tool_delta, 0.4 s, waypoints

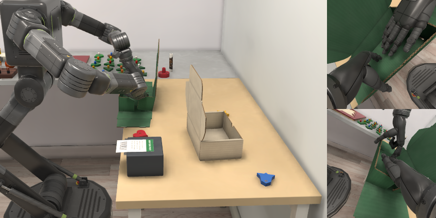R -137 653 1481, -18 96 20, 13 -18 98, 28, tips 55 104 74, 27 140 101, 4 154 102, -18 145 97, -40 123 85. L -153 621 1630, -31 95 6, -93 -32 18, 94, tips 15 6 124, 23 -103 125, 6 -102 124, -10 -41 64, -22 -39 58. Base. Camera 1455, 0 40 92, 100 -1 0

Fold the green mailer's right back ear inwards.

R502499503501500502501t500500500i500503496m500500501r500500500l500499501 L499501509496500500496t500496501i500501500m500500501r500500498l501499498 B500500500
